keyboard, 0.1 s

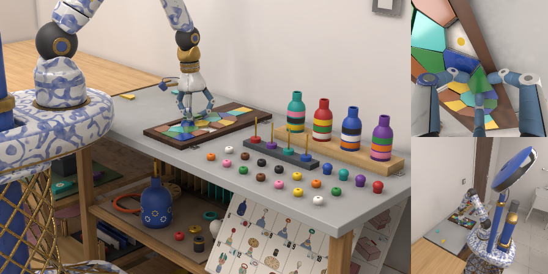R -36 689 1922, 7 100 -5, 21 3 98, 35, tips 0 -27 132, 21 11 132, -22 13 132. Base. Camera 708, 0 36 93, 100 0 0

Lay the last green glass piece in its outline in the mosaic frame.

> x4
